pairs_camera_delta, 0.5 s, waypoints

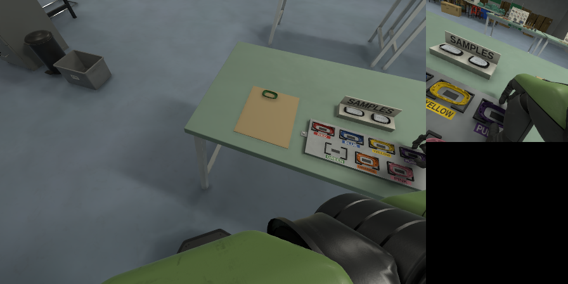R 695 45 644, -23 45 86, 39 -77 51, 25, tips 16 19 107, 17 74 108, 7 44 66, -10 41 59. Base. Camera 579, 0 -54 -84

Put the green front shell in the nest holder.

position x=+0 y=-7 z=-11 rotation rx=-0.5 ry=-1.2 rz=+0.2 grip=+2 thumb thumb_x=-1 thumb_y=-2 thumb_z=+0 index index_x=-1 index_y=+2 index_z=+0 middle middle_x=+0 middle_y=+0 middle_z=+7 ring ring_x=+0 ring_y=-1 ring_z=+7 | base forward=+0 left=+0 turn_left=+0.0
